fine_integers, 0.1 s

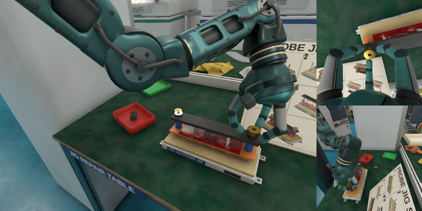R 388 -341 122, 0 0 -100, 75 66 0, 42, tips 0 -29 152, 25 15 152, -26 15 152. Base. Camera 9 -303 408, 73 42 -53, 46 -89 -8
38794,-34109,12176,-13026,-28576,51,4163,0,-2870,15185,2512,1450,15152,-2567,1482,15230,0,0,0

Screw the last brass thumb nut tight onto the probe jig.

38729,-34041,12666,-13022,-28563,36,4343,0,-2960,15210,2642,1542,15172,-2603,1514,15231,9,0,-1
